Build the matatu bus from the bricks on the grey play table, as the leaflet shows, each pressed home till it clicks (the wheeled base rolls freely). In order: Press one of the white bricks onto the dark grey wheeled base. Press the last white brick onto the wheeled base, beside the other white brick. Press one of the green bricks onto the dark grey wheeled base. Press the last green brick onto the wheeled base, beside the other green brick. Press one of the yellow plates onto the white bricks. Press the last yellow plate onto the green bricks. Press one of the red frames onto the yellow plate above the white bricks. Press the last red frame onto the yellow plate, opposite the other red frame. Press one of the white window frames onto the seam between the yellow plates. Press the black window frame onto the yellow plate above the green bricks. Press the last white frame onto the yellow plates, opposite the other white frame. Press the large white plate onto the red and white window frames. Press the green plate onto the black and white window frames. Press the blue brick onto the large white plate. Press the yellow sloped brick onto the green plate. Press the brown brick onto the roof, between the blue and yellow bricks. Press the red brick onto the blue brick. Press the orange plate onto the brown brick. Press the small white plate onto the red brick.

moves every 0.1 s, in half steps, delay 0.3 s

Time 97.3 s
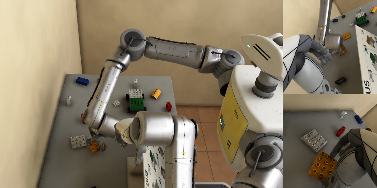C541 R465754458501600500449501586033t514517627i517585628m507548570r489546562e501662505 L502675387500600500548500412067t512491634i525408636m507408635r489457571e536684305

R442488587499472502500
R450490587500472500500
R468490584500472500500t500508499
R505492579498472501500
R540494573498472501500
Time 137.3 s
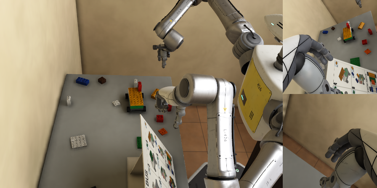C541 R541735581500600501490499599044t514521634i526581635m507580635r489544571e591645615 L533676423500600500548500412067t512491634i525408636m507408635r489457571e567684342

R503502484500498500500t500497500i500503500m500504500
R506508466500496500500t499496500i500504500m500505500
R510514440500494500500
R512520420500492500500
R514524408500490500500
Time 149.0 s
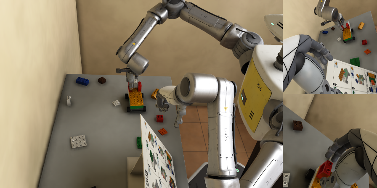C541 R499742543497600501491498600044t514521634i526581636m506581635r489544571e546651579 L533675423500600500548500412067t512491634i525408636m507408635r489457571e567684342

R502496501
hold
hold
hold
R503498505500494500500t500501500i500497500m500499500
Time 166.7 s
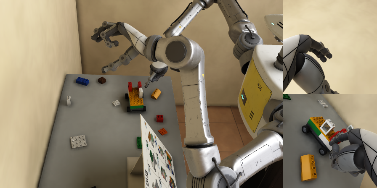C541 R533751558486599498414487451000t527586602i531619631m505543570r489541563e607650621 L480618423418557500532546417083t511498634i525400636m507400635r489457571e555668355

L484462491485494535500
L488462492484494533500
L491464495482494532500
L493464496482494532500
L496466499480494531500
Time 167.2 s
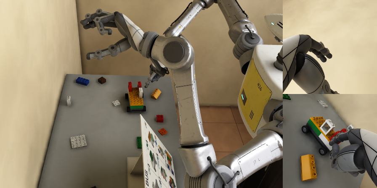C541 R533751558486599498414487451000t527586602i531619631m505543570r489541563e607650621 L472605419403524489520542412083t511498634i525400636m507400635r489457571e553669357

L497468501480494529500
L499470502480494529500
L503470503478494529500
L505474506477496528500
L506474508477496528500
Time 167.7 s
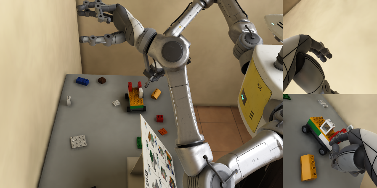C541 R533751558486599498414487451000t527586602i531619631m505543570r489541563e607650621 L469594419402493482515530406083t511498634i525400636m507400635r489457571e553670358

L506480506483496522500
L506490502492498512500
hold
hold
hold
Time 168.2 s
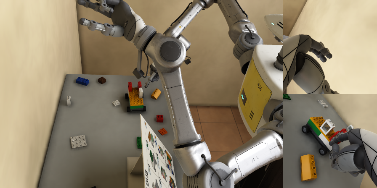C541 R533751558486599498414487451000t527586602i531619631m505543570r489541563e607650621 L470586421408466482514515402083t511498634i525400636m507400635r489457571e552669358

hold
hold
hold
R503498497
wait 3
L505490506490498512500
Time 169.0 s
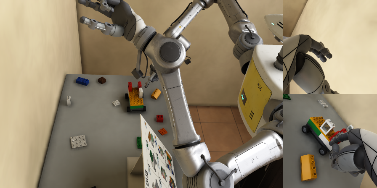C541 R533751558486599498414487451000t527586602i531619631m505543570r489541563e607650621 L470586421408464482513514402083t511498634i525400636m507400635r489457571e552670358

L507484511481496521500
L510482516475494526500
L512484516475494528500
L513486519475496528500
L512492521475496526500
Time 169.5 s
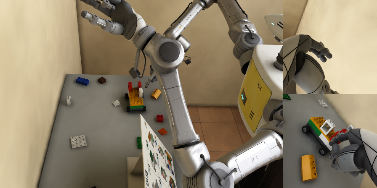C541 R533751558486599498414487451000t527586602i531619631m505543570r489541563e607650621 L470584423412456484514508401083t511498634i525400636m507400635r489457571e552670358

L514492521474496523500
L514496523474496523500
L516496524473496525500
L513502527473496525500
L514504528472496523500
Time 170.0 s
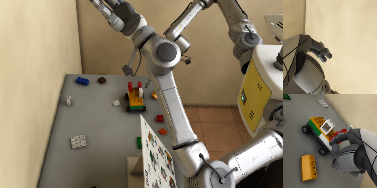C541 R533751558486599498414487451000t527586602i531619631m505543570r489541563e607650621 L474580430427431495520486403083t511498634i525400636m507400635r489457571e553669357

L514508529472496523500
L514510529472496523500
L512514529472496523500
L512516529470498522500
L511518531470498522500
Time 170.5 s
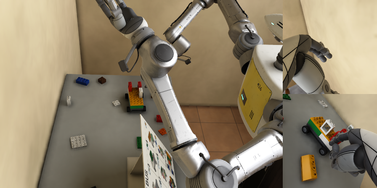C541 R533751558486599498414487451000t527586602i531619631m505543570r489541563e607650621 L478581439444418512529467410083t511498634i525400636m507400635r489457571e554667356

L511522531470498522500
L511526531471498520500
L510530528471498520500
L510532528471498520500
L508534530469498520500
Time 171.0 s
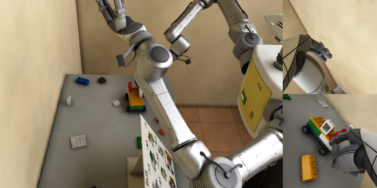C541 R533751558486599498414487451000t527586602i531619631m505543570r489541563e607650621 L481586448460414532539452421083t511498634i525400636m507400635r489457571e555664355

L506536529469498520500
L506540527469498520500
L507544525467498517500
L503546524467498517500
L502546521467500517500
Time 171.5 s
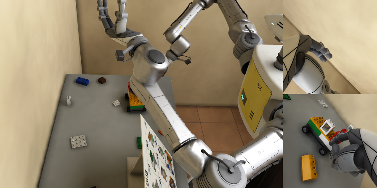C541 R533751558486599498414487451000t527586602i531619631m505543570r489541563e607650621 L483597458476421557552440439083t511498634i525400636m507400635r489457571e557660354

L500552521467500517500
L500554519467500517500
L501556517468500515500
L500556515466500515500e505470504
L496558511466500515500e505472504
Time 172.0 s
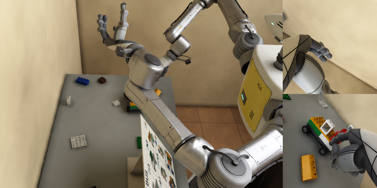C541 R533751558486599498414487451000t527586602i531619631m505543570r489541563e607650621 L483611466487439578564434459083t511498634i525400636m507400635r489457571e559655353

L496560507466500515500e505474506
L494564505466502515500e504474508
L495562503466502515500e501474509
L494564500465500512500e501476509
L492562498467500511500e501476511
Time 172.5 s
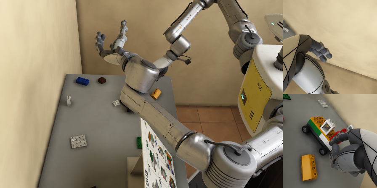C541 R533751558486599498414487451000t527586602i531619631m505543570r489541563e607650621 L482629470494464593573435480083t511498634i525400636m507400635r489457571e560649354

L497538497479500506500e500486508
L501510498e498494506
Re490494497 L503500499497500501500
hold
L503496497500500500500
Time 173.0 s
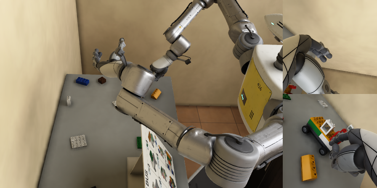C541 R533751558486599498414487451000t527586602i531619631m505543570r489541563e607650621 L480644471497488599579439495083t511498634i525400636m507400635r489457571e561643355

L501502496498500499500
L497526495486500504500
L494554492472502508500
L490566486465502510500
L489568482465502512500
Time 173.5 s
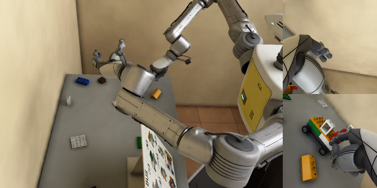C541 R533751558486599498414487451000t527586602i531619631m505543570r489541563e606649621 L480645471497489599579439496083t511498634i525400636m507400635r489457571e561642356

L490568478465502510500
L489566474464502508500
L488566471462502507500
L487566469464502508500e497472524
L486564464464502508500e496472526
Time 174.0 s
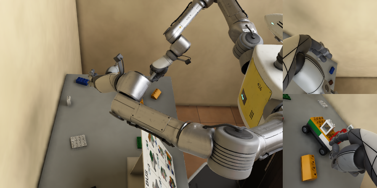C541 R533751558486599498414487451000t527586602i531619631m505543570r489541563e606649621 L477665466499521598585448512083t511498634i525400636m507400635r489457571e561638358

L487560460462500507500e494478525
L488560457463500505500e494480525
L487558454463502505500
L488556450463502503500
L489554448463500503500
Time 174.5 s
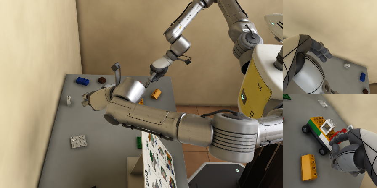C541 R533751558486599498414487451000t527586602i531619631m505543570r489541563e606649621 L472685457498553585588461527083t511498634i525400636m507400635r489457571e561631363

L490552445461500503500
L489550440461500503500
L490546438462500501500
L491544436463500499500e485508514
L491540434463500499500e484520503
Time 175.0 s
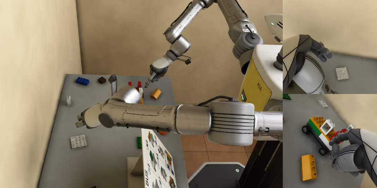C541 R533751558486599498414487451000t527586602i531619631m505543570r489541563e606649621 L469701442497578562589474536083t511498634i525400636m507400635r489457571e559626370

L493538429463500499500e487520502
L493532429463500499500e487520502
L495530429463498499500e486518506
L495528429463498499500e486520506
L497530430465498498500e485520508
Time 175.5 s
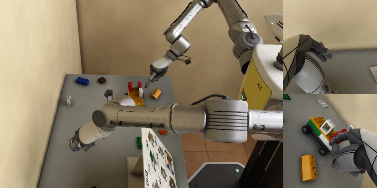C541 R533751558486599498414487451000t527586602i531619631m505543570r489541563e606649621 L465713422498595532590487543083t511498634i525400636m507400635r489457571e557627373

L499544443474498496500
L500562460480498498500e476536511
L501582477e471554506
R501498498 L502594492496500501500
L504596499
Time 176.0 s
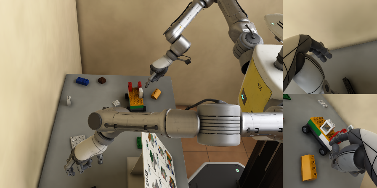C541 R533751558486599498414487451000t527586602i531619631m505543570r489541563e606649621 L464724404500600504589498546083t511498634i525400636m507400635r489457571e554632373

L504590499
L504568499
L503542499
L503520499
hold
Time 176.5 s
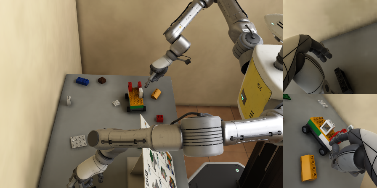C541 R533751558486599498414487451000t527586602i531619631m505543570r489541563e606649621 L464749402500600500589500546083t511498634i525400636m507400635r489457571e547645376

hold
hold
L504514499t501497500i500502500m500504500
L504530499t501495500i500504500m500505500
L503532497m500505500
L503522499t501495500i500504500m500505500
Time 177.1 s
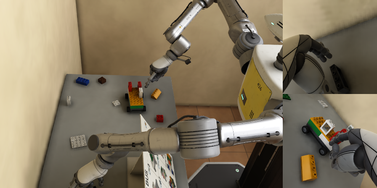C541 R533751558486599498414487451000t527586602i531619631m505543570r489541563e606649621 L464753402500600500589500546083t511498634i525400636m507400635r489457571e545649377

L503512499t501495500i500504500m500505500
L503504499t501495500i500504500m500505500
L503500499t501495500i500504500m500505500
Lt501495500i500504500m500505500
Lt501495500i500504500m500505500
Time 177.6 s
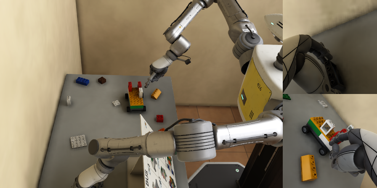C541 R533751558486599498414487451000t527586602i531619631m505543570r489541563e606649621 L464759402500600500589500546069t512492634i525405636m507407635r489457571e544653378

Lt500501500i500504500m500499500
Lt500501500i500504500m500499500
Lt500494500i500502500m500503500
Lt501480498i500507499m500510498r500500498
Lt503469495i499512499m500515497r500500497
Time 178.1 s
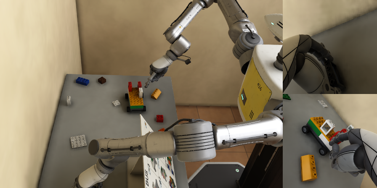C541 R533751558486599498414487451000t527586602i531619631m505543570r489541563e606649621 L464760402500600500589500546062t512489634i525411636m507411635r489457571e544653378

Lt503467493i499515498m500516496r500500497
Lt502469493i498522497m500512497r500500497
L503498499t502471493i497528496m500504500r500500497
L503488499t502471493i496530495m500501501r500500497
L502474501t502471492m500499501r500499497
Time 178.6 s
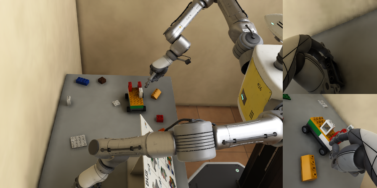C541 R533751558486599498414487451000t527586602i531619631m505543570r489541563e606649621 L464760402500600500589500546048t514480633i527407635m506425632r489457568e544653378

L503462516500502500500t502470492r500499497
L504456535t502470492r500499497
L506460563501504498500t502471492i497528496r500499497
L507470584501506498500t501471492e487482548
L508474597500508500500t501471492r500499498
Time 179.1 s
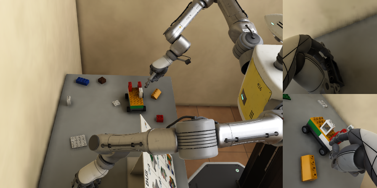C541 R533751558486599498414487451000t527586602i531619631m505543570r489541563e606649621 L464754405500600500589500546047t514480634i527407635m506426633r489456563e545650377

L507476605500508500500t501471493i496528496r500498499
L507478605500508500500t501471493m501500501
L508478603500508500500t501471493
L508478603502508501500t501471492i496529495
L508478603502508501500t501471492
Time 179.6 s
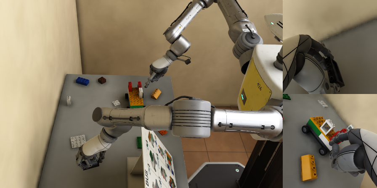C541 R533751558486599498414487451000t527586602i531619631m505543570r489541563e606649621 L466747426500600500591500541047t514480634i528407635m506426633r489454560e542644390

L508478603500508500500t501471492
L510476602500508500500t501471493i496529496e494500573
L520476598502508501500t501471493
L533478594501508503500t501471492
L549478586501508503500t501471492i496530495
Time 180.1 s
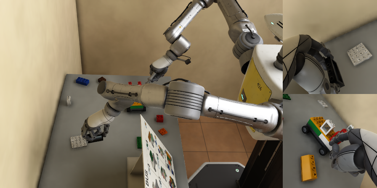C541 R533751558486599498414487451000t527586602i531619631m505543570r489541563e606649621 L467741455500600500594500534047t514480634i527407635m507426634r489453560e539644407

L560478582500510500500t501471492
L568476578500508500500t501471492i496529495
L570478578500508500500t501471492m501499500
L570480578500508500500t501471492
L570484578501508498500t501471492
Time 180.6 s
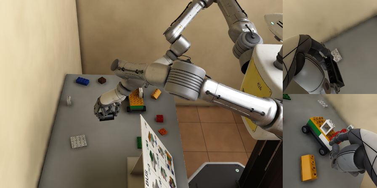C541 R533751558486599498414487451000t527586602i531619631m505543570r489541563e606649621 L479735483500600500597500526047t514480634i527407635m507426634r489453560e541639423

L572490579501508498500t501471492i496528496
L570494578500508500500t501471492
L567498575502508501500t501471492e522498565
L559502565501506498500t501471492
L543504545500504500500t501471492
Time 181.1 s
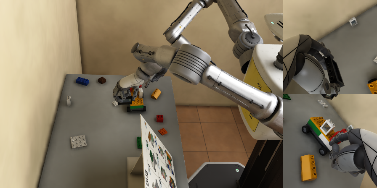C541 R533751558486599498414487451000t527586602i531619631m505543570r489541563e606649621 L498731505500600500598500518047t514480634i527407635m507425634r489453560e545634437

L526506525t501471492
L512504510503502499500t501471492
Lt501471492
Lt501471492
R503498499 Lt501471492
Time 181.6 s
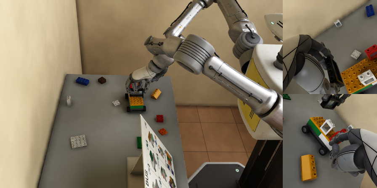C541 R533751558486599498414487451000t527586602i531619631m505543570r489541563e606649621 L509733518500600500599500515047t514480634i527407635m507425634r489453560e550634450

L503498497t501471492
L506498494506494502500t501471492
L509500490510490503500t501471493i496529496
L509506492t501471493
L506512495501498503500t501471492
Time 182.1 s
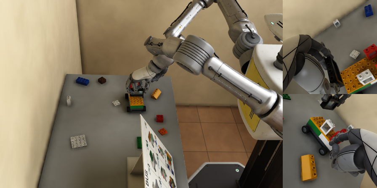C541 R533751558486599498414487451000t527586602i531619631m505543570r489541563e606649621 L509733518500600501599500514047t514480634i527407635m507425634r489453560e549634450

L505522497t501471492i495530495
L503528499t501471492
L501532498t501471492i496529495
L503532499t500471492m501499501
L503524499t500471492
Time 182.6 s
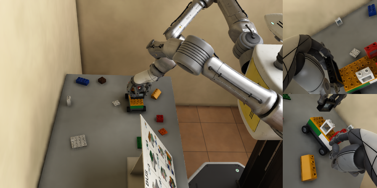C541 R533751558486599498414487451000t527586602i531619631m505543570r489541563e606649621 L510737517498600505598501519047t514480634i526407635m507425634r489453560e549635450

L501514498t500471493
L501506496t500471492
Lt500471492
L503498499t500471492
Lt500471492
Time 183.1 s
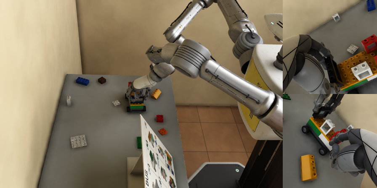C541 R533751558486599498414487451000t527586602i531619631m505543570r489541563e606649621 L510743517498600505598501519048t514480634i527407635m507425635r489453560e548639452

R501500498 Lt500471492
R495514496 L503500499503500499500t500471492
R489528495 L504502499504500499500t500471492
R485534493500502500500 L503502499t500471492
R487530494 L503502499t500471492
R493518496 Lt500471492
L504500499t500471492
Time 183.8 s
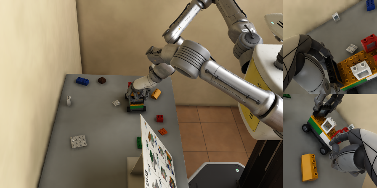C541 R532754557486599498414487451000t527586602i531619631m505543570r489541563e602650621 L510744518499600506598500519048t514480634i527407635m507425635r489453560e548640451

R501502498502500501500 L503500499t500471492i496528496
R501508498 L501500498t500471492
R501510498 Lt500471492
R501510498 Lt500471492i496530495
L503506499t500471492
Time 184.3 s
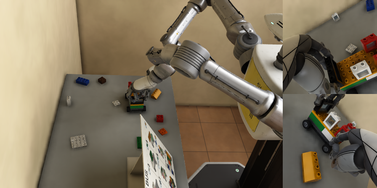C541 R530759557486599498413487452000t527586602i531619631m505543570r489541563e598653620 L510744518498600506598500519048t514479634i527407635m507425635r489453560e548640452

Ri500499501 L503510499t500471492i496529495
Ri500498501 L503514499t500471492i496528496
L503520499t499471492
Lt499472492
Ri500498501 Lt502471492i498524497m499507496
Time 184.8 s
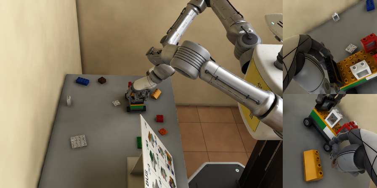C541 R529761557486599498413487452000t527586602i531620630m505543570r489541563e597655620 L510745518498600507598501519048t514479633i526407635m507425635r489453560e548641452

L501506498t502471492m499508496
Ri501497501 L501500498t502471493m499506497
L501498498t502471492i497526497m500500501
Lt502471492m500497501
Ri500497501 Lt502470492
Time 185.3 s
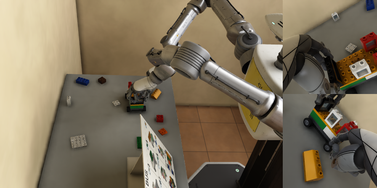C541 R529761557486599498413487452000t527586602i531620631m505543570r489541563e597655620 L510746518498600507598500519045t514479633i527406635m506429632r489453560e548641452

Lt502471492m500499500
Ri499497501 Lt501478495i497520498
Lt500492499i499507500
Lt500501500i500499500
Lm500499500
Li500499500
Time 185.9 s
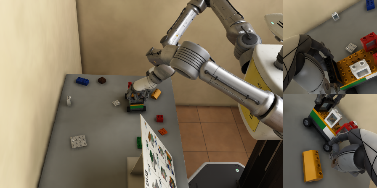C541 R529761557486599498413487452000t527586602i532619631m505543570r489541563e597655620 L510745518499600506598500519046t514479633i528406635m506428632r489453560e548641452

Lt500501500m500498500
Lt500502500i500497500m500496500
Ri499497501 Lt499508500i499494500m500490501r500502503
Lt498511500i499491500m500482502r500503507
Lt498511500i498492500m501481502r500503507
Ri500497501 Li499496500m501486502r500502507
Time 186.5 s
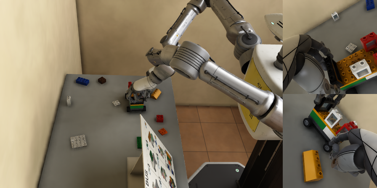C541 R529761557486599498413487452000t527586602i531619631m505543570r489541563e597655620 L510746518499600506598500519051t513482633i528404635m506427632r489453560e548641452

Li499500500
L503494499i500502500r500500503
L503478499i500503500
L503458499i500503500r500500501
Ri500497502 L501448496r500500501
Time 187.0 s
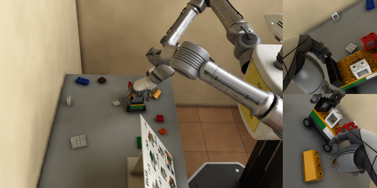C541 R529761557486599498413487452000t527586602i531619631m505543570r489541563e597655620 L510746518499600506598500519079t511495633i526394635m507404635r489457569e548641452

L501452496i500502500
L503470499i500503500
Ri500497501 Li500503500
Li500503500
Ri500497501 Li500503500
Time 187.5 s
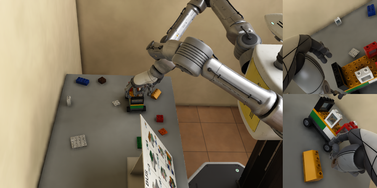C541 R529761557486599498413487452000t527586602i531619631m505543570r489541563e597655620 L510737518498600506598500519078t511495633i526398635m507404635r489457571e549635449

R503500499
R504492499i500497501
R509478499
R518454502i500498500
R526438504i500502499
R520446502500498500500
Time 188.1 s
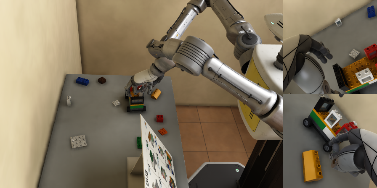C541 R529760557486599498413487452000t527586602i531618632m505543570r489541563e597654620 L510735518499600506598500519075t511495633i526403635m507404635r489457571e549634449

R509460499
R501458498
R498446499
R493444508499506497500
R484452518497514497500
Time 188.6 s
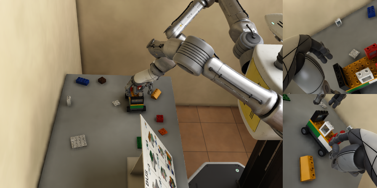C541 R533748558486599498414487451000t527586602i531618631m505543570r489541563e608648621 L511735518499600506598500519075t511495633i526403635m507404635r489457571e549634449

R472470531497522495500
R460488542498528493500
R454496548498534493500
R453498550498536493500
R455502551500536492500
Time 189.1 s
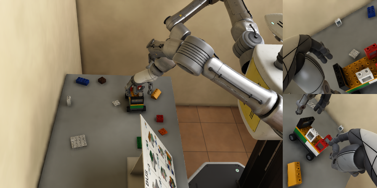C541 R529736562489599498409489460000t527586602i531618631m505543570r489541563e616647622 L510735518499600506598500519075t511495633i526403635m507404635r489457571e549634449

R457508551500534492500
R457512550502532494500
R459514544502532494500
R469510532501524496500
R481506519503516499500
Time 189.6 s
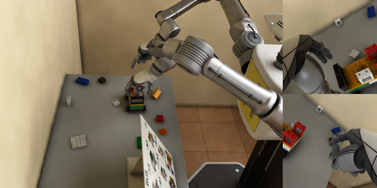C541 R517737576496600499401496491000t527586602i531618631m505543570r489541563e608646621 L510735518499600506598500519075t511495633i526403635m507404635r489457571e549634449

R493502510
R499500502502502501500
R503498499
hold
hold
